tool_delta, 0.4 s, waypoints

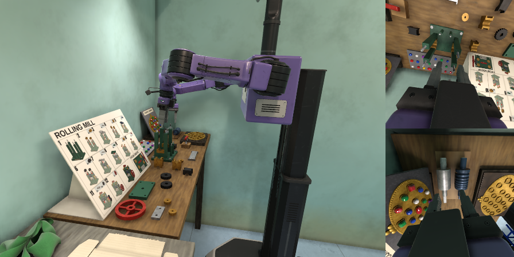R -135 344 1499, 0 100 -1, 100 0 3, 47. L -140 251 1082, -12 99 2, -15 0 -99, 38. Base. Camera 452, 1 25 97, 100 -4 0

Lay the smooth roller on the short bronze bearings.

R525488525501501520500 L505623514500509500500 B500500500
